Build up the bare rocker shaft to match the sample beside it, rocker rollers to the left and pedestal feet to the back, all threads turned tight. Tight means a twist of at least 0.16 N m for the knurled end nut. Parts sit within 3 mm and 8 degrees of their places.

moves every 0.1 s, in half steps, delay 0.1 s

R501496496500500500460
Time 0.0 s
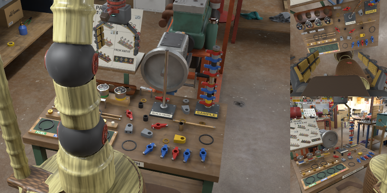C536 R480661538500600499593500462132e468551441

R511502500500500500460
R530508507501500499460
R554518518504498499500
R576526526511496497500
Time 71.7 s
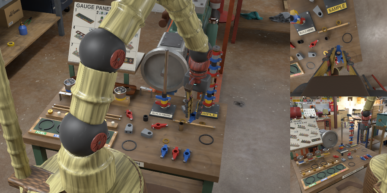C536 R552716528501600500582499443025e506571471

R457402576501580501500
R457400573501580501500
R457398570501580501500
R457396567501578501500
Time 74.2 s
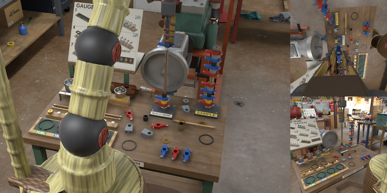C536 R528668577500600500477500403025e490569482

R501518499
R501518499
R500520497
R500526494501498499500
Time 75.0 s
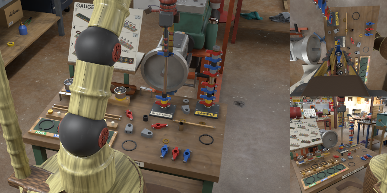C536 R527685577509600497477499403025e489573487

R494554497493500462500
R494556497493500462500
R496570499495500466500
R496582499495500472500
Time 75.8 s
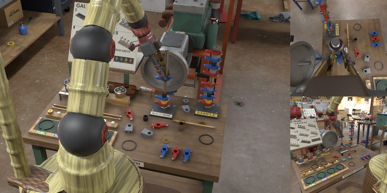C536 R526716577544589490477500403025e481589504

R501554496
R501536496
R501516499
hold
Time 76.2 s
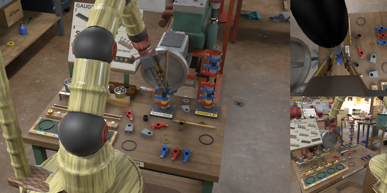C536 R526728577543590490477500403025e482594507

hold
R500496497500508500500
R500496497500514500500
hold
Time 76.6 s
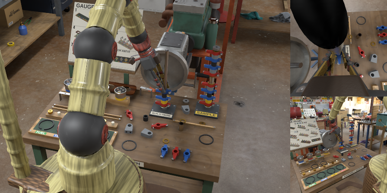C536 R526728577543590488474500404025e482595508

R500496497500504500500
hold
hold
hold
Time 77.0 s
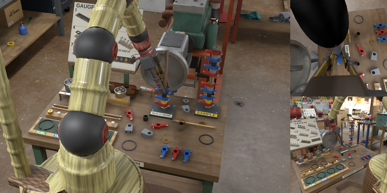C536 R526728577542590487471500404025e482595508

hold
R501496496
Re503500511
hold
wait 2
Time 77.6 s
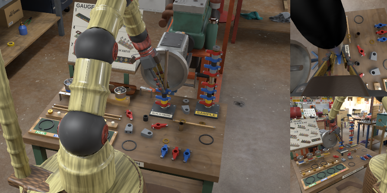C536 R526728577542590487471500404025e482594508

R500496497500500500516
hold
hold
hold
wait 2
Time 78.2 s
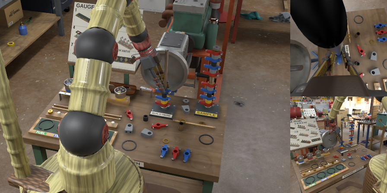C536 R525728577542590487471500404032e482594508

hold
hold
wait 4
R501498496500500500474
R501500496
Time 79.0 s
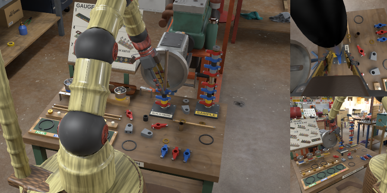C536 R526728577542590487471500404041e482594508

hold
hold
hold
hold
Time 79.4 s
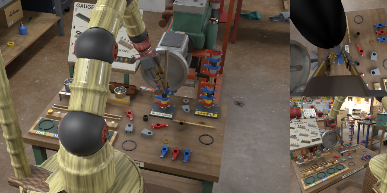C536 R526728577542590487471500404026e482594509

hold
hold
hold
R500494497
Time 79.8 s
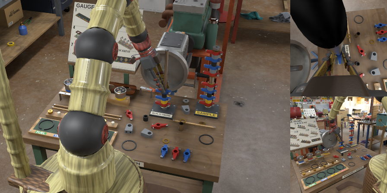C536 R526728577542590487471500404025e482594509

R500490497500502500500
R500490497501510501500
R500492497501516501500
R500498497500514500500
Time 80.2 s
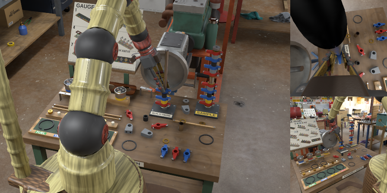C536 R526727577541590485465500406025e483595509

R501500496
R500500497
hold
hold
R501498496500500500516
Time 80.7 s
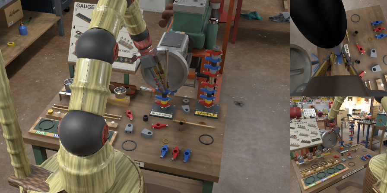C536 R526728577541590484463500407025e483596510

hold
hold
R501496499
hold
hold
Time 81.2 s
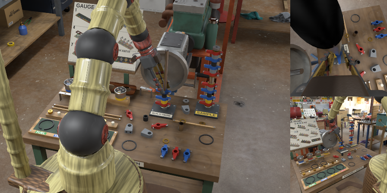C536 R526728577541590483463500407041e483596510

hold
hold
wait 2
R486484503501500501523
R469472505
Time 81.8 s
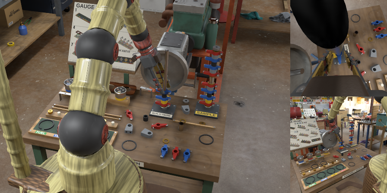C536 R525727578541590483462500407041e482596510

R455464502
R449466485500496500500
R450478451501480507500
R454494419503462514500
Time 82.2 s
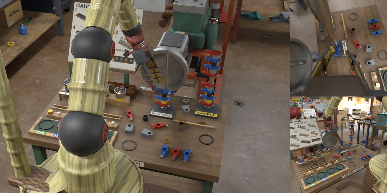C536 R515721575540590486468500405059e477588505

R464506401503436523500
R476514404501418527500
R489518418497420528500
R499522434494430525500
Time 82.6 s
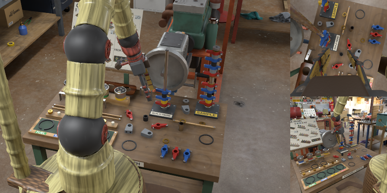C536 R509724556526596505518500402064e479575488

R503524443493436521500
R502526442490438518500
R502526439487436518500
R501530438487438518500
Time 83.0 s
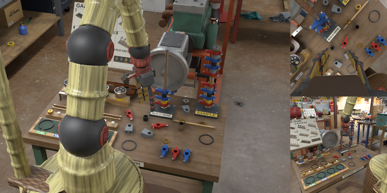C536 R509730545510599507560500420064e485573485

R502540436487446515500
R502546436489456511500
R502542448491472506500
R500530463496488501500
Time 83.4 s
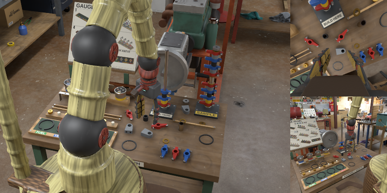C536 R509739533500600500582501442064e491576487

R502512482
R500502492
hold
hold
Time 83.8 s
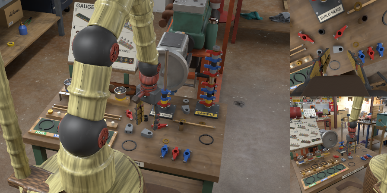C536 R509741530500600500582500443064e492577487

R501514499500496500500
R501530499500492500500
R501544499
R501542499503496500500
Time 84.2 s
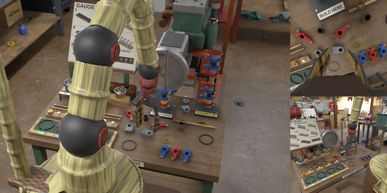C536 R509747531500600499584500446064e494581491

R500532497
R500516497
R501504499500500500500
hold
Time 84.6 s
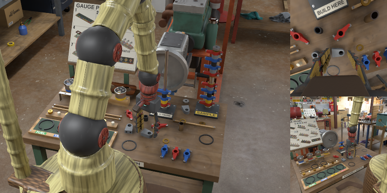C536 R509752530500600500585500447064e495585494

R501496499
hold
R500498497500500500473
hold
R500500497
hold
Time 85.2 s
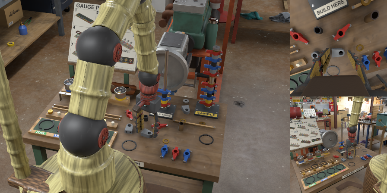C536 R509752530500600500585500447061e495585494

R501500499
hold
hold
hold
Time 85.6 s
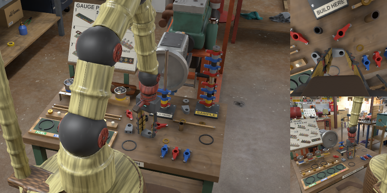C536 R509752531500600500585500447047e495585494

hold
hold
R500478497
R500454497
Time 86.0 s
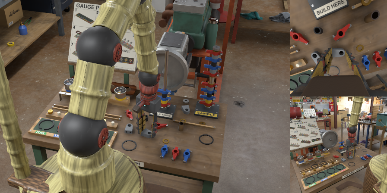C536 R509752531500600500585500447047e495584493

R500418497500504500500
R501396496500512500500
R503374500500524500500
R507364504499538501500
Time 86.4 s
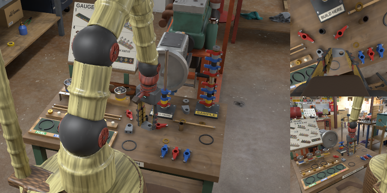C536 R509735531500600501582500442047e490571481

R514362517499550501500
R521366530499560501500
R526374547499566501500
R529378561500566500500
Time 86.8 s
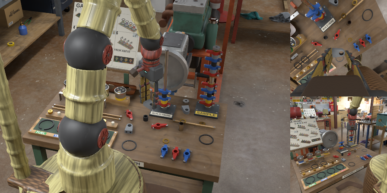C536 R512708535500600500555500417047e485561468

R530382571500566500500
R529384575500566500500
R528390577500564500500
R529394581501560501500
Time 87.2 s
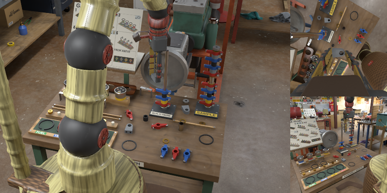C536 R518684550500600500511500401047e484559467

R532410584501548501500
R533430585500534500500
R532462581501522499500
R528484577501512499500
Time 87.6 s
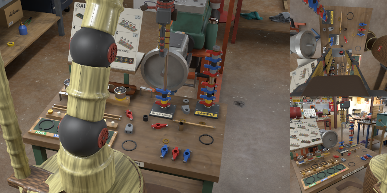C536 R524668568500600499480499402047e488564477

R519500557503506500500
R512500538
R507498516
R501496501
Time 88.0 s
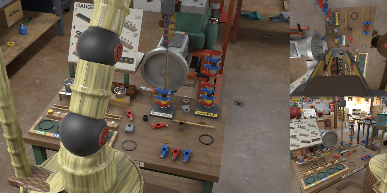C536 R528668579500600500476500403047e490569484

hold
hold
hold
hold
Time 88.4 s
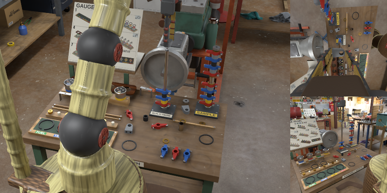C536 R527668579500600500476500403047e490569484

R503498497
hold
hold
hold
R501504499
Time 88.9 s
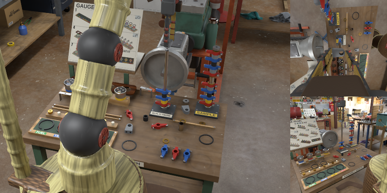C536 R528668579500600500476500403047e490569484

R501512499
R501518499
R501518499
R500518497
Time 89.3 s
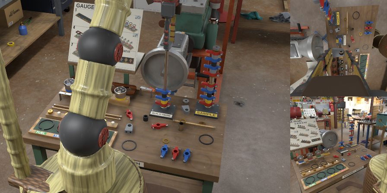C536 R528672580500600500476500403047e491570485

R500524497
R500540497499500496500
R500558497497500491500
R497564497495500480500
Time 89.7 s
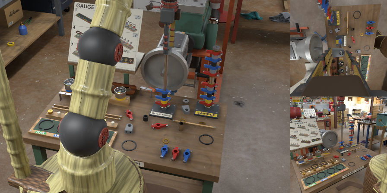C536 R528680580503600499476500403047e491572488

R496562499493500470500
R494556497492500463500
R494558497492500463500
R494562497493500465500
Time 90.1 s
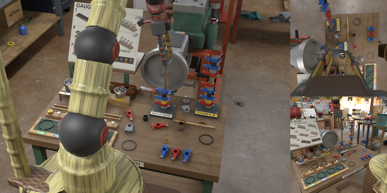C536 R526693580527596493476500403047e485576494

R496570496493500467500
R499584496496500479500
R500596494499500490500
R501590496
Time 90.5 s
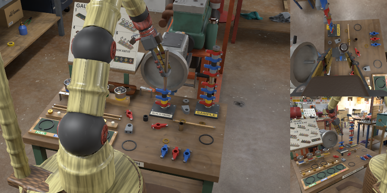C536 R526711580543590490476500403047e481585503

R501574496500500500500
R501552496
R501536496
R501516496
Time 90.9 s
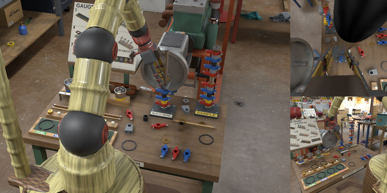C536 R526724580543590490476500403047e482592507

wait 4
R501496496500500500516
hold
hold
hold
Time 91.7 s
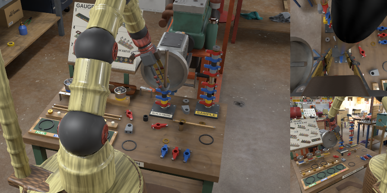C536 R526724580543590490476500403048e482592507

hold
hold
hold
hold
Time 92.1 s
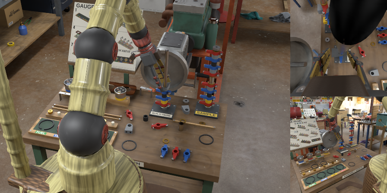C536 R526724580543590490476500403063e482592508

R492492500
R477480503
R458466502500498500500
R436456498500494500500
R427456485500474503500
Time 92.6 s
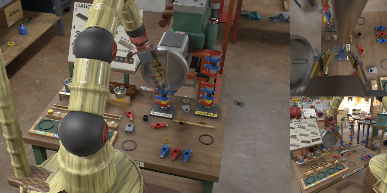C536 R520720580543590490478500403063e477589505

R430464468500442508500
R447478457498416513500
R467492454498406513500
R486504460496408513500
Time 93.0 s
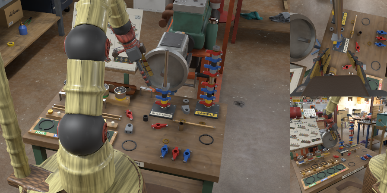C536 R506714574538592508521500402063e473575491

R499512470494416511500
R506514477494424508500
R509514480494434506500
R509510483493442504500
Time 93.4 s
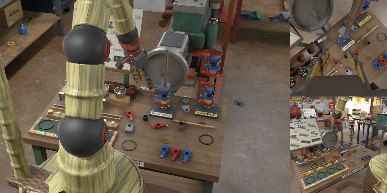C536 R505717569522595523572500431063e478571485

R510508485493446504500
R510508485494446503500
R512510480494444503500
R513510482493440501500
